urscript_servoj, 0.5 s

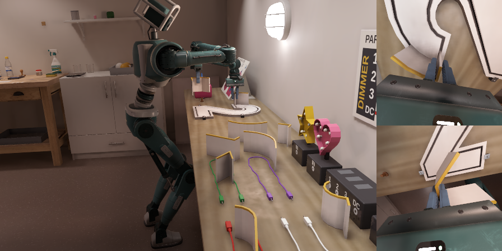R joints 90 7 -82 115 -86 97 122, 290 42 191, 0 1 -100, -26 -97 -1, 5. L joints 84 10 -95 69 86 -82 -46, 526 19 69, 0 0 -100, -97 26 0, 16. Torso joints 360. Base. Camera -342 -1827 494, 27 92 -28, 95 -30 -5
servoj([1.5729, 0.1306, -1.4269, 1.9990, -1.5087, 1.6890, 2.1316]) # right
rq_move(244) # right
servoj([1.4616, 0.1756, -1.6580, 1.2002, 1.5061, -1.4324, -0.8010]) # left
rq_move(218) # left
set_torso([0.360])
set_base([0.000, 0.000, 0.0000])

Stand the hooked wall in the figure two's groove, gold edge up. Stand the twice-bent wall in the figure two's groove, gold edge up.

rq_move(240) # right
servoj([1.5206, 0.1891, -1.6143, 1.2299, 1.5393, -1.5034, -0.7920]) # left
